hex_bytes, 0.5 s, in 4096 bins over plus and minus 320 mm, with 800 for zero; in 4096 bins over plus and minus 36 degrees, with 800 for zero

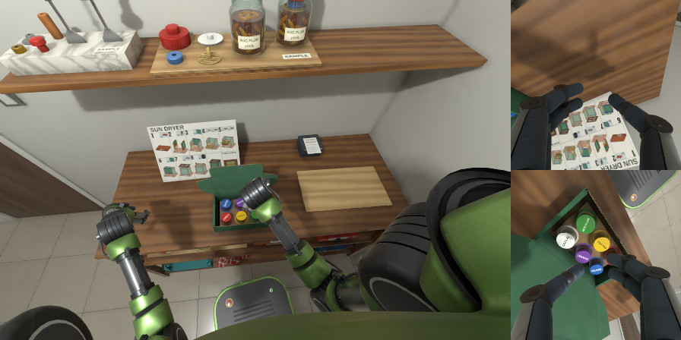R -18 747 346, -23 97 4, -42 -6 -90, 31, tips 0 -24 145, 12 23 146, -12 24 146. L -467 756 309, -3 89 45, -90 -22 38, 34, tips 0 26 145, 12 -25 146, -12 -25 146. Base. Camera 939, 0 83 56, 100 0 0

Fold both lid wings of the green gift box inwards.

9465D96707706015BAC268007FE8068008058008007F98004CF66F838C1168FCC8C288007F98048008127FE8008127FE800800800
